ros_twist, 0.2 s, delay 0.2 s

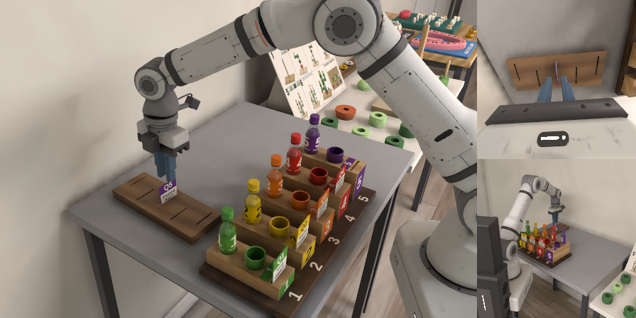R 673 -156 877, 0 0 -100, -82 57 0, 18. Base. Camera 471 610 1417, 5 -84 -54, -100 -6 1

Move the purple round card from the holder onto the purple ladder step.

twist: {linear: {x: 0.003, y: -0.006, z: -0.011}, angular: {x: 0.00, y: 0.00, z: 0.00}}
gripper: {position: 0.018}
cmd_vel: {linear: {x: 0.000, y: 0.000}, angular: {z: 0.00}}
